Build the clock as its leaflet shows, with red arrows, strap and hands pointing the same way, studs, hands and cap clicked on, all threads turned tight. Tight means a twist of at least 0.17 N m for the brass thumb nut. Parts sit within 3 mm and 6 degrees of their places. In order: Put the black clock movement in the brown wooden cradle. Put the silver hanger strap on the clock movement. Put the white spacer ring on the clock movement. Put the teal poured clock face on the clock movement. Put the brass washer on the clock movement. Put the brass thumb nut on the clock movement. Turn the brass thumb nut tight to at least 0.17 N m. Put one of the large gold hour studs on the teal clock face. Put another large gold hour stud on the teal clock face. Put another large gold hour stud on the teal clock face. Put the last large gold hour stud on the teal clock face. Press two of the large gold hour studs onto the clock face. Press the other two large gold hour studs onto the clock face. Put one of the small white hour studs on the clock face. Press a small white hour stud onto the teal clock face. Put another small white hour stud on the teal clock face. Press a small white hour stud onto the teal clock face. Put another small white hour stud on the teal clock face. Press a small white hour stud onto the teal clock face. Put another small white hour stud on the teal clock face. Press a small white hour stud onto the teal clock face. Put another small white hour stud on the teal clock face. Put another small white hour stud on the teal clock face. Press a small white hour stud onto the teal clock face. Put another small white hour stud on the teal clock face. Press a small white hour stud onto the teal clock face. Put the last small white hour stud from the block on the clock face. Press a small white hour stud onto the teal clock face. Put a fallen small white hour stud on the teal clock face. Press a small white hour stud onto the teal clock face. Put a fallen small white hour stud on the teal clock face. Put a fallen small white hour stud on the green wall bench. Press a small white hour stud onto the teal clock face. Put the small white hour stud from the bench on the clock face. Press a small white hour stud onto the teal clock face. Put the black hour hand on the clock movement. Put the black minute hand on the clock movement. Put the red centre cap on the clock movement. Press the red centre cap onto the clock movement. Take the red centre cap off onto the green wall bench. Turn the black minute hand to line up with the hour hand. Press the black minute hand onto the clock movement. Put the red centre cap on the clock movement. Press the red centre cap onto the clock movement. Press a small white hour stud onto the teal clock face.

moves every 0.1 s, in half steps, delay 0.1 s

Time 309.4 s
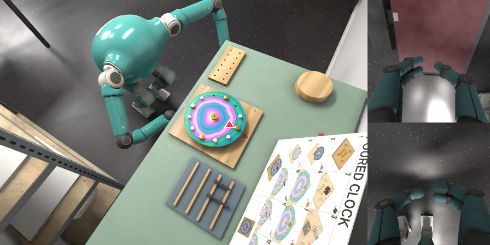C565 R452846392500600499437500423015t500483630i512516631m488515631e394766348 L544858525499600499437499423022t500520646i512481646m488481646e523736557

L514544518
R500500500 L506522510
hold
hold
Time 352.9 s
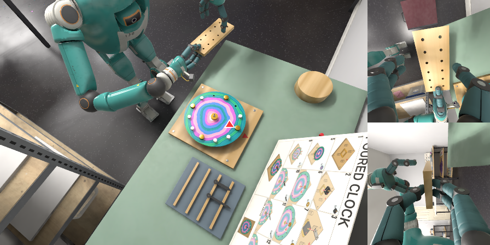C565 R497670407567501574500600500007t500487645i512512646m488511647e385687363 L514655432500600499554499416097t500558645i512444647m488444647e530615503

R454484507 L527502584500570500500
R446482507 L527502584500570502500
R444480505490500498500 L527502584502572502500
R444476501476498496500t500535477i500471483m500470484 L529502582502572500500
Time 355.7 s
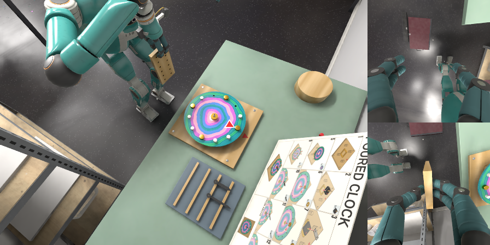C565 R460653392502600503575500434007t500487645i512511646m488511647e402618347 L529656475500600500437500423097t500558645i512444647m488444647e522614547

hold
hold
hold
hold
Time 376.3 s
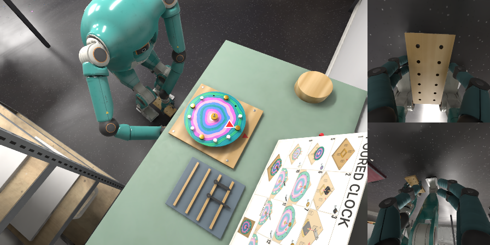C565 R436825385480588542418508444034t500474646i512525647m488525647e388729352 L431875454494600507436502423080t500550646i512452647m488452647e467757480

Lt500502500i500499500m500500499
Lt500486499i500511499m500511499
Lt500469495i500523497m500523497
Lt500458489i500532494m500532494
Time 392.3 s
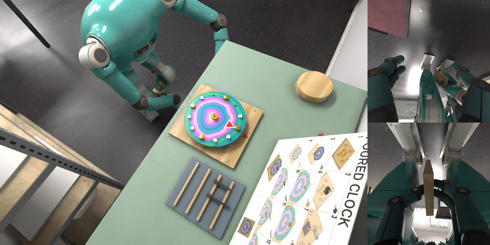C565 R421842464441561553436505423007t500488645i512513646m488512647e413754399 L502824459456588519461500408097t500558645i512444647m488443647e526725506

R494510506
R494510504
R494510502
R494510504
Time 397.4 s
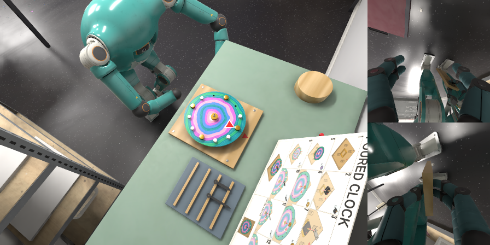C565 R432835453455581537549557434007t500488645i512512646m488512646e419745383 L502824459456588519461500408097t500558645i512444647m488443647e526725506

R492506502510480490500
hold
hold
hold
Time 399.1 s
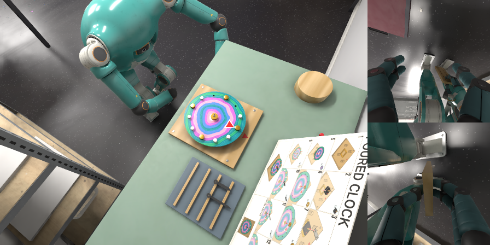C565 R427843457459584534565554446007t500488645i512512646m488512646e417748388 L502824459456588519461500408097t500558645i512444647m488443647e526725506

R522484492484500482500
R522484492486500482500
R524486490486500482500
R526490488486500484500
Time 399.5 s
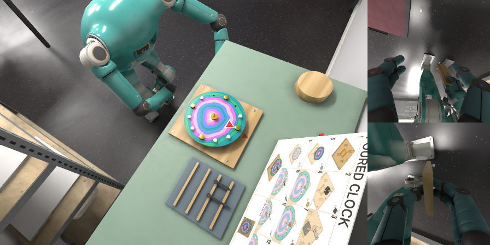C565 R432840455471593524572538441007t500488645i512512646m488512646e419745385 L502824459456588519461500408097t500558645i512444647m488443647e526725506

R526492486486500484500
R526492486488500484500
R522492488490500486500
R520494490490500488500
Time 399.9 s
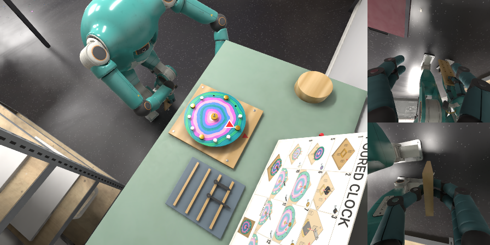C565 R438838452483597515575523438007t500488645i512512646m488512646e421744384 L502824459456588519461500408097t500558645i512444647m488443647e526725506

R512498494
hold
hold
hold
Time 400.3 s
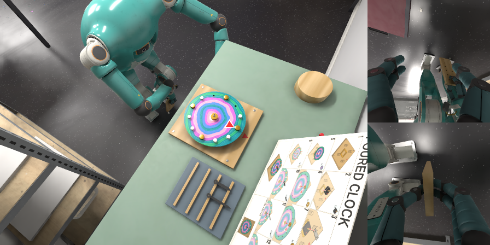C565 R440838450487598511576517437007t500488645i512512646m488512646e422743384 L502824459456588519461500408097t500558645i512444647m488443647e526725506

R488498494498492498500
R476498486498484496500
R474498480496480496500
R482498480496480494500
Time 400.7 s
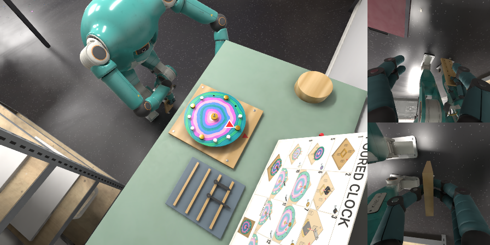C565 R437838448488599509581515443007t500488645i512512646m488512646e422743383 L502824459456588519461500408097t500558645i512444647m488443647e526725506

R504498480496484492500
R526498482496488492500
R536500483496492494500
R536500483496494494500
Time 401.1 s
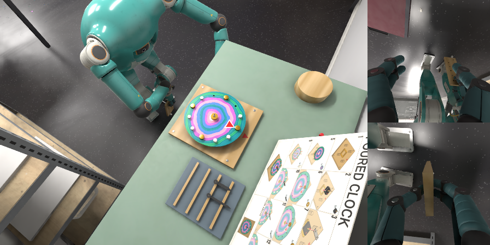C565 R439838444492600505587509452007t500488645i512512646m488512646e423741380 L502824459456588519461500408097t500558645i512444647m488443647e526725506

R536498481
R538498481498498496500
R536500481
R536500481498500498500
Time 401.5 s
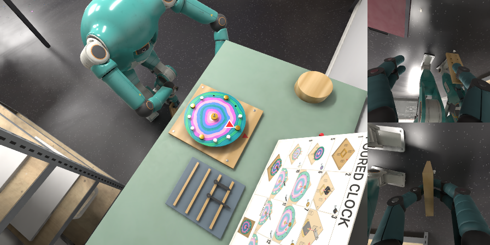C565 R447838440495600502589505454007t500488645i512512646m488512646e426738380 L502824459456588519461500408097t500558645i512444647m488443647e526725506

R532498484498500498500
R528498488
R516500492500500498500
hold
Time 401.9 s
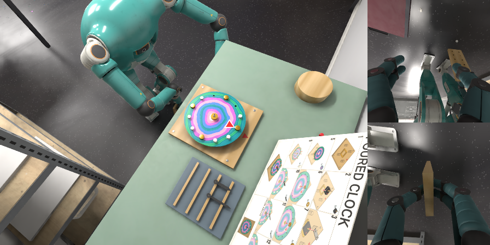C565 R454838437496600502589504454007t500488645i512512646m488512646e428737381 L502824459456588519461500408097t500558645i512444647m488443647e526725506

hold
hold
hold
hold
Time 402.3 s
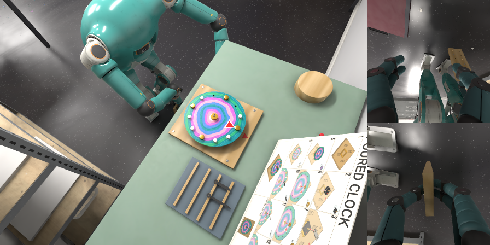C565 R454838437497600502589503454007t500488645i512512646m488512646e428736380 L502824459456588519461500408097t500558645i512444647m488443647e526725506

hold
hold
hold
hold
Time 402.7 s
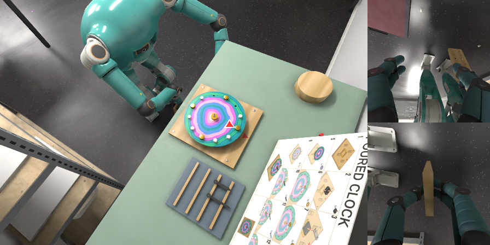C565 R454838437497600502589503454007t500488645i512512646m488512646e428737380 L502824459456588519461500408097t500558645i512444647m488443647e526725506

hold
hold
hold
hold
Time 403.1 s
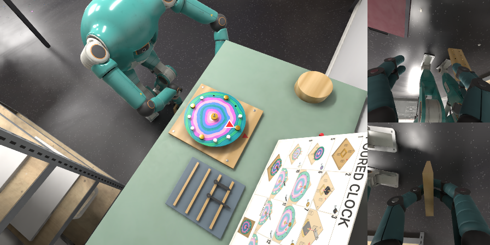C565 R454838437497600502589503454007t500488645i512512646m488512646e428737380 L502824459456588519461500408097t500558645i512444647m488443647e526725506

hold
hold
R500494500 L502496500
R500476500 L504478500502496498500
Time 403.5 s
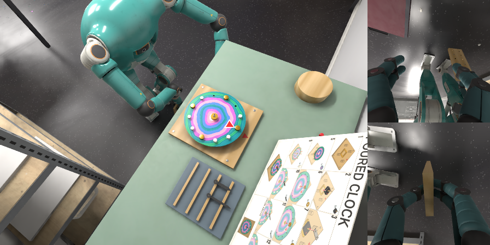C565 R454838437497600502589503454007t500488645i512512646m488512646e428737380 L502824459456588519461500408097t500558645i512444647m488443647e526725506

R502456496502504498500 L508454502502492494500
R508440480508512494500 L512430502504486492500
R513430464514520490500 L516412504506482490500
R519422452518526488500 L518398504506480490500
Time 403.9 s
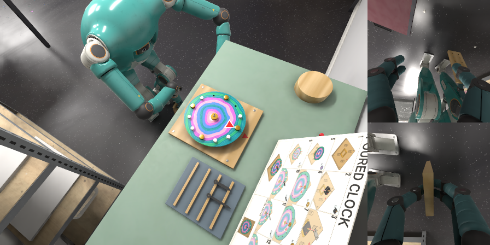C565 R455827434500600505586502449007t500488645i512512646m488512646e427732374 L504812459459590517469504405097t500558645i512444647m488443647e529719510

R521422446522530486500 L518394504506480490500
R523424444526532486500 L518394504506480490500
R521424444528534488500 L520394504506478490500e518428528
R521422452530534488500 L520394504506478490500
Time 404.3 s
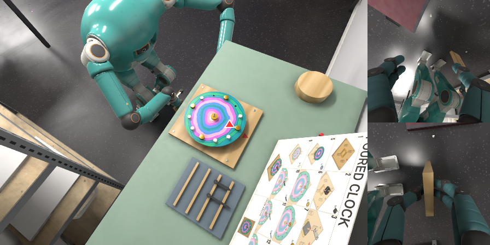C565 R460811423514597521572505431007t500488645i512512646m488512646e416722356 L508789460465592515484510402097t500558645i512444647m488443647e535705517

R519424462532534488500 L520394502504478490500
R518426472534532489500e439456461 L518392502504478490500
R516428480534532491500 L518394504504478490500
R518430488536532493500 L518396502504478490500
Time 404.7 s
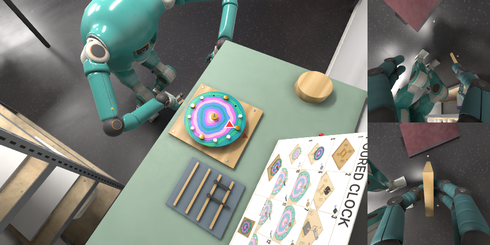C565 R464794416529588538554518418007t500488645i512512646m488512646e401713345 L513765460471595512502513401097t500558645i512444647m488443647e537690524

R514434496538530495500 L514396498504476488500
R514432498540528495500 L508396492504474488500
R514434498540528497500 L500398486504470488500
R514434498540526499500 L490404478504468486500e502458486
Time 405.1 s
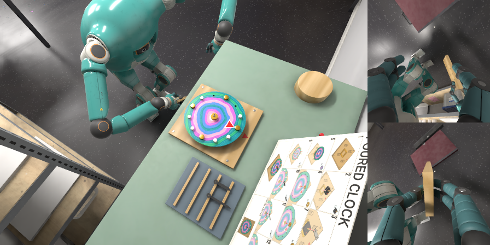C565 R468779415542574553536540416007t500488645i512512646m488512646e391706341 L515743460477597509522514403097t500558645i512443647m488443647e537678528

R514434498542524499500 L482410470502466484500e504462474
R514434498542522499500 L475414464502464484500e505468464
R516438498542522501500e484492500 L469420462500462486500e505472456
R516436498544520501500e456524507 L467424460500462486500e505470450
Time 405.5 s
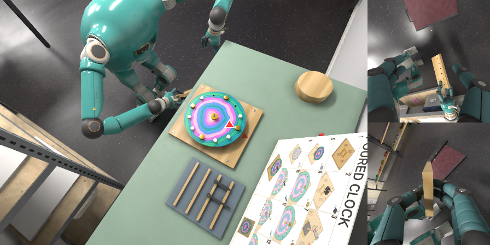C565 R471765415552556565521565427007t500488645i512512646m488512646e385701339 L511723453487599506548511413097t500558645i512443647m488443647e537670523

R514436500546518503500 L465430459498462486500
R512436500546514505500 L461440455498466486500
R514436500548512505500 L461456455498470488500
R514436500548512505500 L461478455498476492500
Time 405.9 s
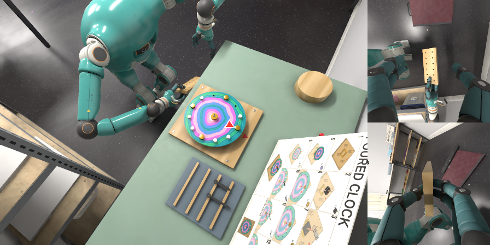C565 R475750415559534573511586451007t500488645i512512646m488512646e376707341 L503709444497600502570504428097t500558645i512443647m488443647e538664511

R514436500548510505500 L461498455498484496500
R516436502548506505500 L465514459498492498500
R516440502546504505500 L471522464
R512452502536504503500 L478524472
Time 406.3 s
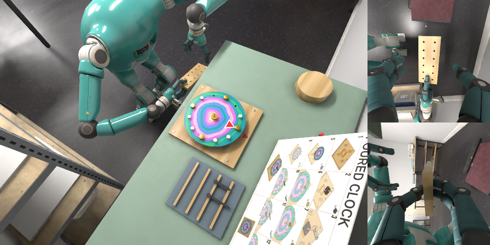C565 R478735415563510577504599484007t500488645i512512646m488512646e371717345 L495709434500600500577500436097t500558645i512443647m488443647e537663496

R508468500526502502500 L482520480e496502474
R504482500514500500500 L490510488
hold
R500500502502500500500 L500500500
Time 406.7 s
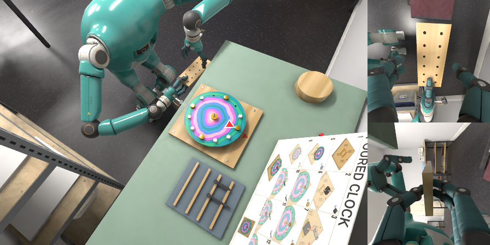C565 R480729415564499577502600499007t500488645i512512646m488512646e371722348 L492712431500600500577501436097t500558645i512443647m488443647e536664490

hold
hold
hold
L500514496
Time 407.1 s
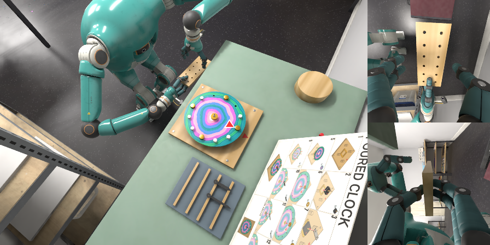C565 R480729415564499577502600500007t500488645i512512646m488512646e371722348 L492712431500600500577500436097t500558645i512443647m488443647e536664490

L500528492
L500536490
L498538490498502500500
L498536492
